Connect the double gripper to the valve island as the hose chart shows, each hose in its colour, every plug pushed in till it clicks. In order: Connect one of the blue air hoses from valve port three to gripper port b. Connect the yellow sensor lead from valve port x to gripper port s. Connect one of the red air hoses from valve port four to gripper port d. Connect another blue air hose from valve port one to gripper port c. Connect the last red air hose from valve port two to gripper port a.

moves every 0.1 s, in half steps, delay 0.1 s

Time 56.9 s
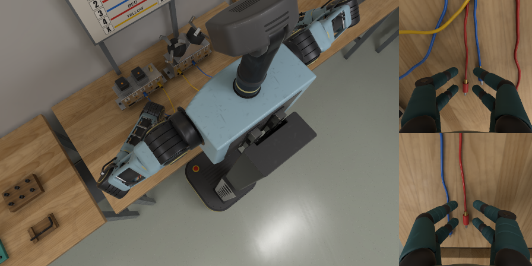C572 R573777436500600500439500579026t518479631i519521631m481521631r481479631e620668409 L454777342500600500532500405025t519521631i519479631m481479631r481521631e431700273

hold
hold
R503508503 L492508497
R507520506502498499500 L485518495500502500500
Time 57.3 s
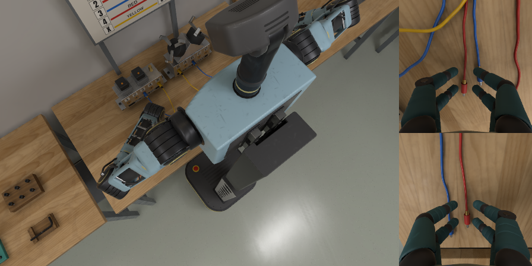C572 R574777436500600500439500580026t518479631i519521631m481521631r481479631e620668409 L454777342500600500532500405025t519521631i519479631m481479631r481521631e431700272

R509532507502496499500 L481532495
R509538507 L483538494500504500500
R506532504500498500500 L489532494
R503522501500498500500 L494522496
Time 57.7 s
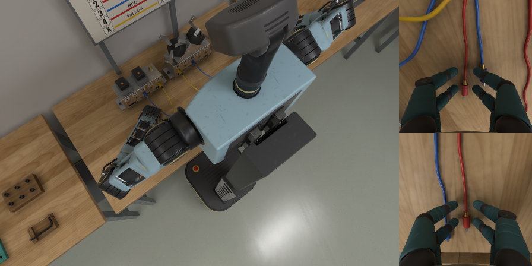C572 R575783438500600500438500578026t518479631i519521631m481521631r481479631e619671409 L451783341500600499531500405025t519521631i519479631m481479631r481521631e431700272

L499512496
hold
Rt500505500i500494500m500494500r500506500 L499506498500500500500t500495500i500506500m500506500r500494500
Rt500507498i500490497m500490497r500509497 L499506498t500494498i500510497m500510497r500490497
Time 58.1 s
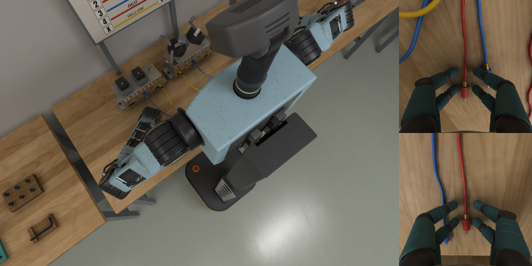C572 R575784438500600500438500578026t518479631i519521631m481521631r481479631e618673410 L450784341500600500530500405025t519520631i519479631m481479631r481520631e432701273

Rt500520491i500468484m500468484r500532484 Lt500479491i500532484m500532484r500468484
Rt500531481i500453466m500455466r500546466 Lt500468480i500546465m500545466r500454465
Rt500530480i500457463m500456461r500545461 Lt500469479i500542463m500544461r500456461
R501502497t500526483i500464468r500544462 Lt500473482i500536468r500456462
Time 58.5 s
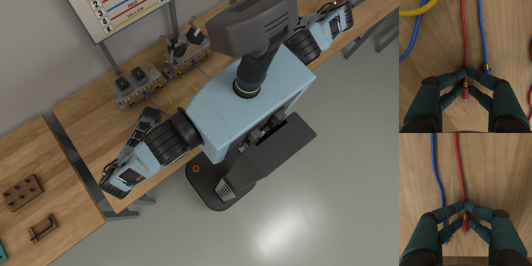C572 R575785438500600500438500578000t518491626i519505625m481512628r481488628e618673410 L450785341500600500530500405000t519509627i519495625m481488628r481512628e432701273

Lm500543462
hold
Li500535468m500544462
Rt500527482
hold
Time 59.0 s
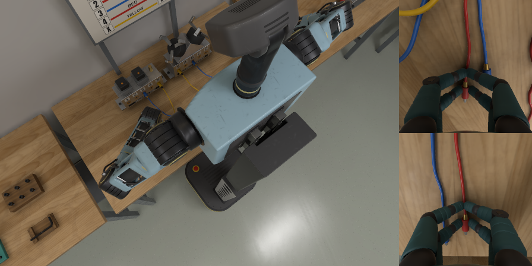C572 R576785438500600501438500578000t518491627i519504626m481511628r481488628e618673409 L450785341500600500530500405000t519507626i519496626m481488628r481512628e432701273

R499500498 L501500497
R499492496500496500500 L500492500500504500500
R495480498500490500500m500456462 L501480502500508500500
R487462499500480500500 L499462509500516500500m500544461r500456461
R477448496500472500500 L499448513500522500500
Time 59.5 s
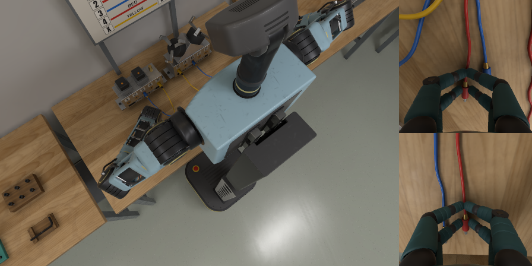C572 R575783438501600501435500576000t518491627i519504626m481511629r481488628e618672409 L450783341500600500527500404000t519507626i519496626m481488629r481511628e431701273

R466438496500464500500m500456461 L498440522500528500500
R455436496500458500500 L499438529500532500500
R450438499500456500500 L496440534500536500500
R443444497498454501500 L498444538500536500500
